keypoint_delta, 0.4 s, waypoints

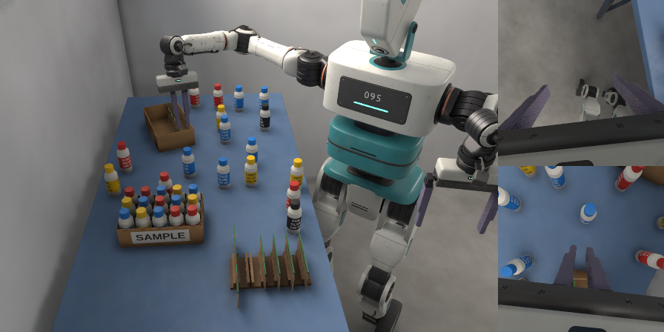R -223 762 1273, 7 98 -21, -95 0 -30, 20. L 467 706 730, 0 100 0, -99 0 17, 128. Base. Camera 919, 0 60 80, 100 0 0

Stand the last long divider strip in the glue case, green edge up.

R554500354497501509496502514 L500500500500499500500500500 B500500500
